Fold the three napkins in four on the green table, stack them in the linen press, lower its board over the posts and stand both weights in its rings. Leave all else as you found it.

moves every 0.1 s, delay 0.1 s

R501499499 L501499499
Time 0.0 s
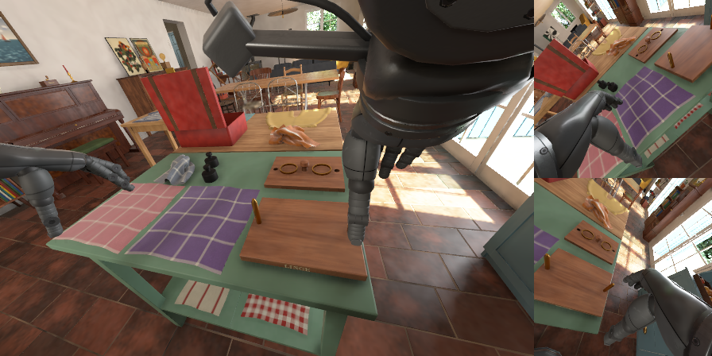C535 R526539292500600500544500590096t515488623i521606624m504606625r487607622l472604602e587502237 L418544309500600500456500410096t515512623i521394624m504394625r487393622l472396602e368555258 E527518

E489508
E464529
R500499498 L500498498 E433554
E410573
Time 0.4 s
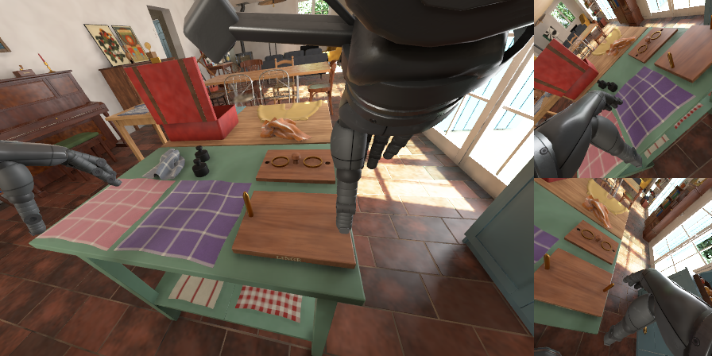C541 R519537296500600500533500594096t515488623i521606624m504606625r487607622l472604602e586499248 L409542300500600500467500406096t515512623i521394624m504394625r487393622l472396602e365553244 E520524

E408575
E427559
hold
hold
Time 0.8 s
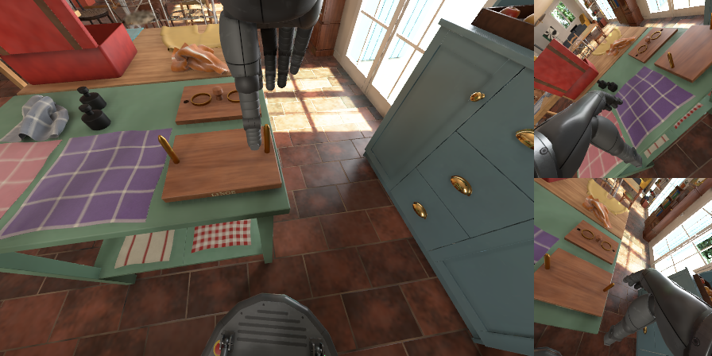C557 R498532301500600500504500600096t515488623i521606624m504606625r487607622l472604602e576494275 L391536273500600500496500400096t515512623i521394624m504394625r487393622l472396602e366547207 E502538

hold
hold
hold
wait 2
R501496499 L501497499
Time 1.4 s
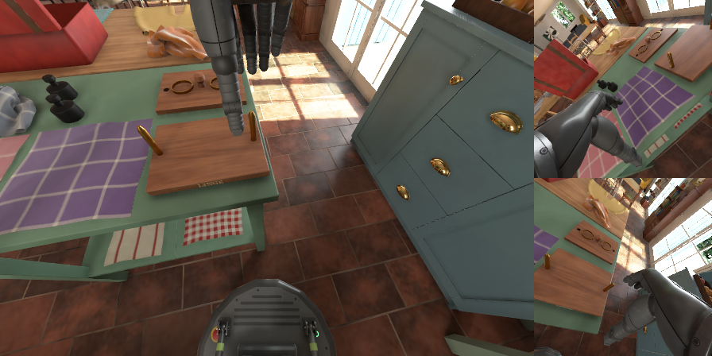C559 R495531301500600500500500600096t515488623i521606624m504606625r487607622l472604602e574493278 L390535269500600500500500400096t515512623i521394624m504394625r487393622l472396602e367547202 E500540

R501490497501500500500e498497501 L501491498501500500500e499498505
R501482496e498491500 L501483497e498492507
R501476496e498484498 L501475496e498484505
R501472497501500500500e498481496 L502472496e498477503
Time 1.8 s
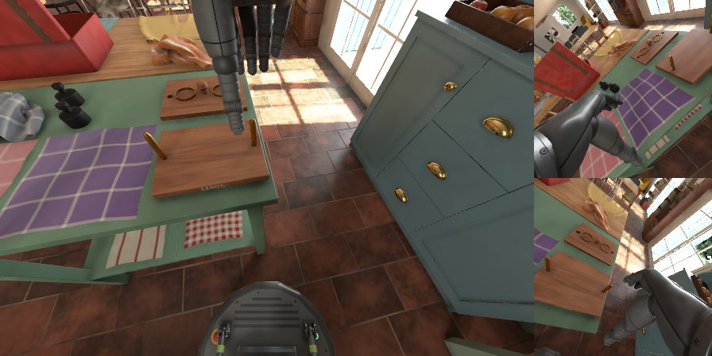C556 R495531304500600501500499600096t515488623i521606624m504606625r487607622l472604602e573497281 L390536273500600501500501400096t515512623i521394624m504394625r487393622l472396602e366550209 E500540

R501471498e498479494 L501470498e499474503
R501474500e498480494 L501474500500500501500e499476501
R501479501e499481495 L501478500e500479496
R501479500e499480494 L502478500e500478495
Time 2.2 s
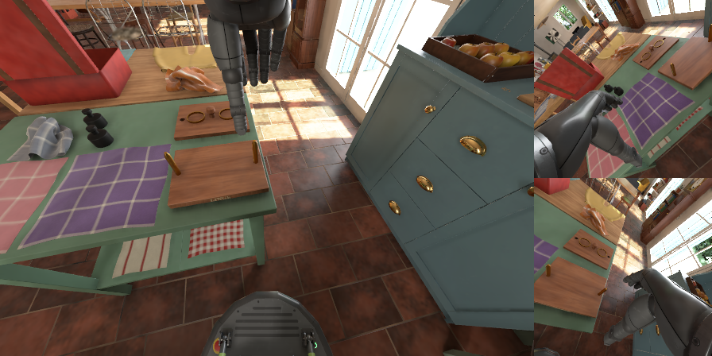C553 R495533311501600501500499600096t515488623i521606624m504606625r487607622l472604602e573502287 L389538279500600501500501400096t515512623i521394624m504394625r487393622l472396602e365554217 E500540

R501478499e499479494 L501477500e500477495
R502478499e500480494 L501478500e500477494
R502479500e499480494 L501479500e500478494
R501480501e499481495 L501479500e500478496
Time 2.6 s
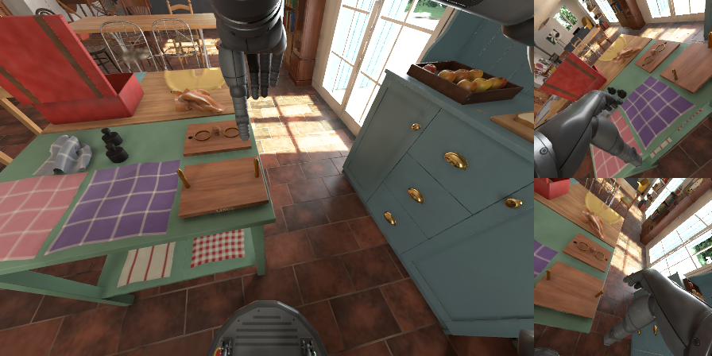C550 R495537318501600501500499600096t515488623i521606624m504606625r487607622l472604602e573506292 L390542287500600501500501400096t515512623i521394624m504394625r487393622l472396602e365556222 E500540

R501479501e498481495 L501477500e500477497
R501480501e499482496 L501479501500500500500e500478497
R501482501499500500500e499482496 L501481501e500479497
R501485501e499484497 L502484501e500482496
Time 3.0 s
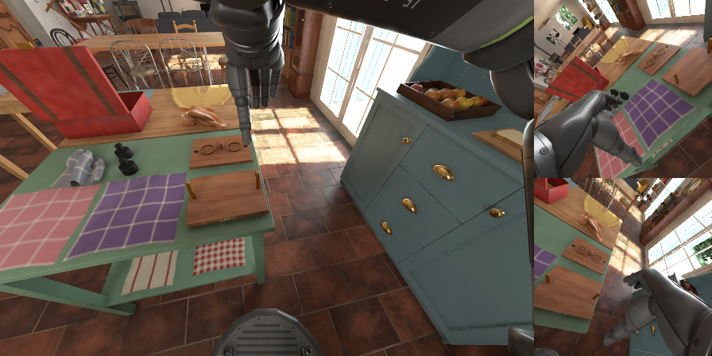C547 R495540325501600501500499600096t515488623i521606624m504606625r487607622l472604602e573509296 L390544293500600501500501400096t515512623i521394624m504394625r487393622l472396602e365557227 E500540

R501491501e499489499 L502490501499500500500e500489498
Re499497501 L501496501e500497501
hold
hold
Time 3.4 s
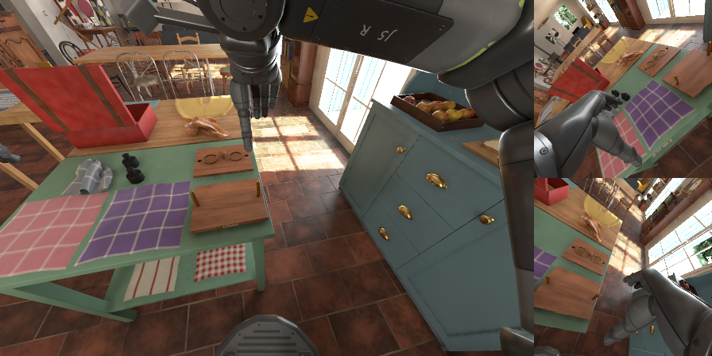C545 R495543329501600500500500600096t515488623i521606624m504606625r487607622l472604602e573511298 L390548297500600500500500400096t515512623i521394624m504394625r487393622l472396602e365558230 E500540

R501497500
hold
hold
B499504501
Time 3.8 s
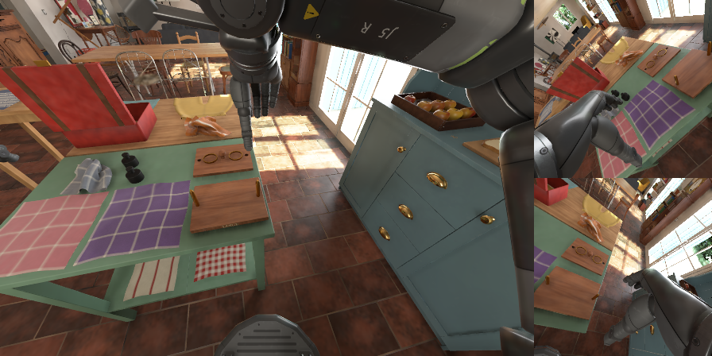C545 R495543329501600500500500600096t515488623i521606624m504606625r487607622l472604602e573511298 L390547297500600500500500400096t515512623i521394624m504394625r487393622l472396602e365558230 E500540

B498509502
B497515503
R498499498500500500500 B496520504
B495526505
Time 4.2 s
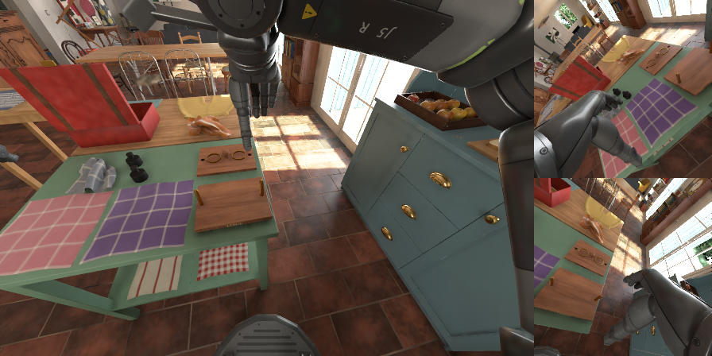C545 R494543329500600500500500600096t515488623i521606624m504606625r487607622l472604602e572510298 L389547297500600500500500400096t515512623i521394624m504394625r487393622l472396602e365558229 E500540

B494531505
B493536506
B492541508
B491545509
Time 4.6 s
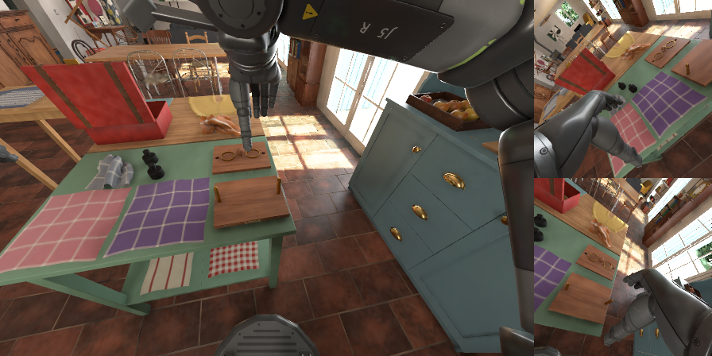C545 R494543329500600500500500600096t515488623i521606624m504606625r487607622l472604602e574511298 L389547297500600500500500400096t515512623i521394624m504394625r487393622l472396602e367558230 E500540

B491548509
B490552509
R502499500 B489555511
B488558511
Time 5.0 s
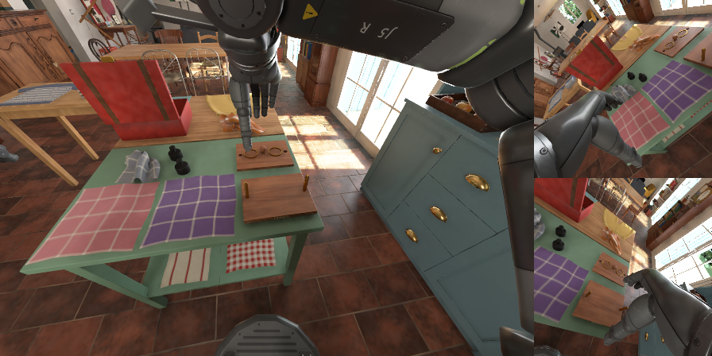C545 R495543329500600500500500600096t515488623i521606624m504606625r487607622l472604602e575511298 L389547297500600500500500400096t515512623i521394624m504394625r487393622l472396602e368558230 E500540

B488560512
B488562511
B488563512
B487564512
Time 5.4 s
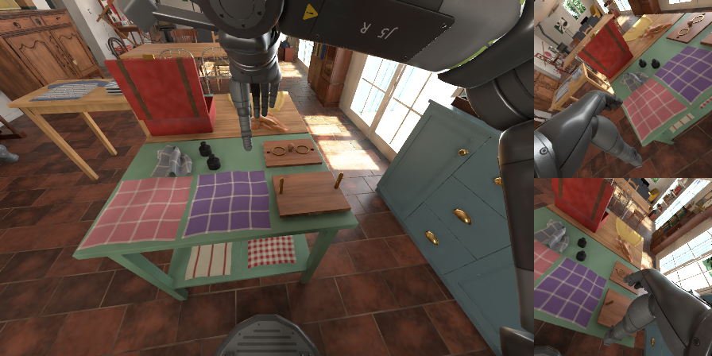C545 R495543329501600500500500600096t515488623i521606624m504606625r487607622l472604602e576511299 L389547297500600500500500400096t515512623i521394624m504394625r487393622l472396602e369558231 E500540

B487565513
B487564512
B487564512
B487563512
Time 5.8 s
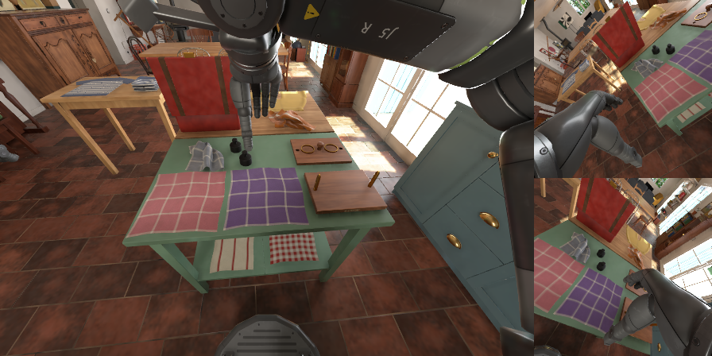C545 R495543329501600500500500600096t515488623i521606624m504606625r487607622l472604602e577511298 L390547297500600500500500400096t515512623i521394624m504394625r487393622l472396602e369558231 E500540

B488561511
B489557511
B489555510
B490551510
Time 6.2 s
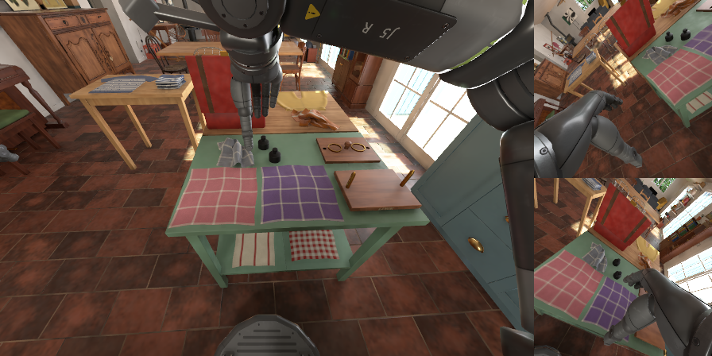C545 R495543329501600500500500600096t515488623i521606624m504606625r487607622l472604602e577511298 L390547297500600500500500400096t515512623i521394624m504394625r487393622l472396602e369558231 E500540

B490548509
B491545509
B492540507
B493535507
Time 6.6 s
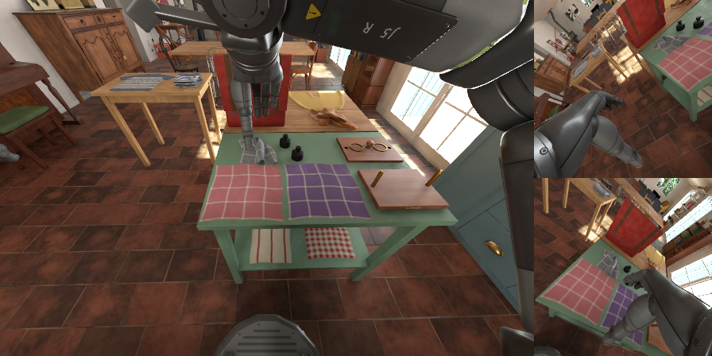C545 R495543329501600500500500600096t515488623i521606624m504606625r487607622l472604602e574511298 L390547297500600500500500400096t515512623i521394624m504394625r487393622l472396602e366558230 E500540

B494530506
B496526505
B497520503
B497514502
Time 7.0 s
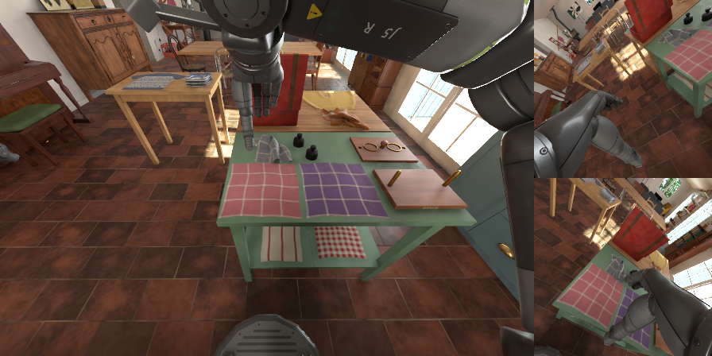C545 R495543329500600500500500600096t515488623i521606624m504606625r487607622l472604602e575511298 L390547297500600500500500400096t515512623i521394624m504394625r487393622l472396602e367558230 E500540

B498509502
hold
hold
hold
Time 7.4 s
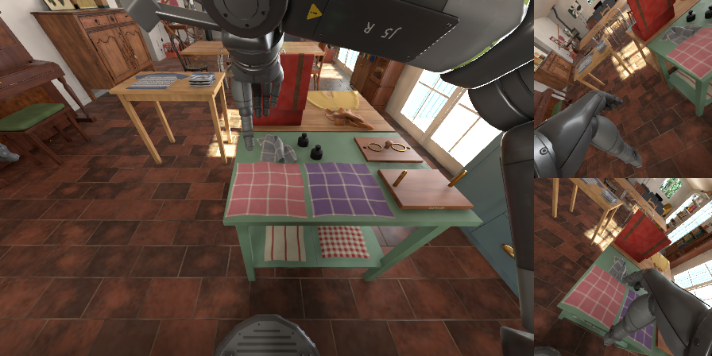C545 R495543329501600500500500600096t515488623i521606624m504606625r487607622l472604602e574511298 L390547297500600500500500400096t515512623i521394624m504394625r487393622l472396602e366558230 E500540

hold
hold
hold
hold
